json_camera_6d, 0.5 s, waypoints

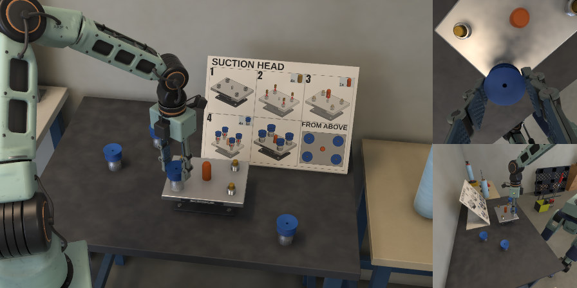R -101 59 1433, 0 77 64, 80 38 -46, 49. Base. Camera 1930, 0 -77 -64
{"arm": {"position": [-0.101, 0.059, 1.433], "rotation": [0.598, -0.512, 0.617, 0.802, 0.383, -0.459], "gripper": 0.049}, "base": [0.000, 0.000, 0.000]}

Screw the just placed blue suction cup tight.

{"arm": {"position": [-0.101, 0.059, 1.433], "rotation": [0.727, -0.439, 0.528, 0.686, 0.466, -0.558], "gripper": 0.040}, "base": [0.000, 0.000, 0.000]}
